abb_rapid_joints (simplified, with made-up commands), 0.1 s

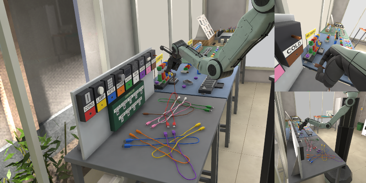R joints 82 32 73 -15 -64 61, 165 -751 1024, 33 -29 -90, -68 -73 -1, 0, tips 22 42 129, 25 67 131, 8 54 75, -14 52 67. Torso joints 781. Base. Camera 831 767 1550, -26 -89 -36, -95 31 -8
MoveAbsJ [82.1,32.1,72.9,-15.2,-64.1,61.4], v10, fine, tool0;
g_MoveTo 0.0;
Set_thumb [21.8,42.4,128.6];
Set_index [24.5,67.3,130.8];
Set_middle [8.0,54.3,74.9];
Set_ring [-13.5,51.8,66.8];
Set_torso [781.0];
Set_base [0.0,0.0,0.0];

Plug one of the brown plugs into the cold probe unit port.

MoveAbsJ [79.1,36.1,71.3,-19.5,-69.2,65.2], v300, fine, tool0;
Set_thumb [25.8,64.3,115.7];
Set_index [29.3,47.3,117.9];
Set_middle [8.0,54.2,74.7];
Set_ring [-13.6,51.7,66.8];
Set_base [0.1,0.0,0.0];
